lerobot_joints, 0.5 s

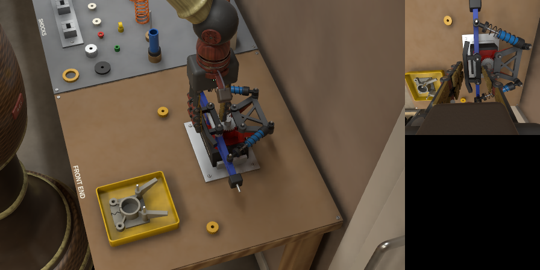R joints 2 27 32 80 0 42 -119, 654 -24 129, 0 0 -100, 90 44 0, 46. Torso joints 341. Camera 738 -822 1191, -7 57 -82, 99 15 2
{"j1.pos": 2.3, "j2.pos": 26.7, "j3.pos": 31.5, "j4.pos": 80.0, "j5.pos": 0.0, "j6.pos": 41.6, "j7.pos": -118.5, "grip.pos": 35, "t1.pos": 341.3}

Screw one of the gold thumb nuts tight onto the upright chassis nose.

{"j1.pos": 2.3, "j2.pos": 25.6, "j3.pos": 31.0, "j4.pos": 80.5, "j5.pos": 0.0, "j6.pos": 42.8, "j7.pos": -118.5, "grip.pos": 42, "t1.pos": 341.4}
